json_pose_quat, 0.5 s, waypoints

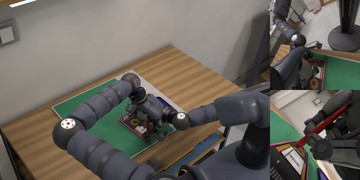R 609 68 836, 73 25 -64, 46 51 73, 0, tips 35 65 102, 21 42 64, 5 40 64, -10 38 59, -22 38 55. L 472 77 852, 7 14 -99, 49 86 16, 0, tips 18 -37 106, 18 -57 108, 6 -45 63, -10 -43 56, -22 -42 51. Base. Camera -283 470 1796, 69 -31 -66, -39 -92 2
{"right": {"position": [0.609, 0.068, 0.836], "rotation": [0.304, 0.393, 0.815, 0.298], "gripper": 0.000, "thumb": [0.035, 0.065, 0.102], "index": [0.021, 0.042, 0.064], "middle": [0.005, 0.040, 0.064], "ring": [-0.010, 0.038, 0.059], "little": [-0.022, 0.038, 0.055]}, "left": {"position": [0.472, 0.077, 0.852], "rotation": [0.016, 0.256, 0.963, 0.077], "gripper": 0.000, "thumb": [0.018, -0.037, 0.106], "index": [0.018, -0.057, 0.108], "middle": [0.006, -0.045, 0.063], "ring": [-0.010, -0.043, 0.056], "little": [-0.022, -0.042, 0.051]}, "base": [0.000, 0.000, 0.000]}

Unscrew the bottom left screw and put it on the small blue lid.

{"right": {"thumb": [0.034, 0.065, 0.102], "index": [0.021, 0.042, 0.065], "little": [-0.022, 0.037, 0.055]}, "left": {"rotation": [0.014, 0.237, 0.968, 0.077], "thumb": [0.019, -0.044, 0.102], "index": [0.019, -0.052, 0.105], "ring": [-0.010, -0.043, 0.057], "little": [-0.021, -0.042, 0.051]}}
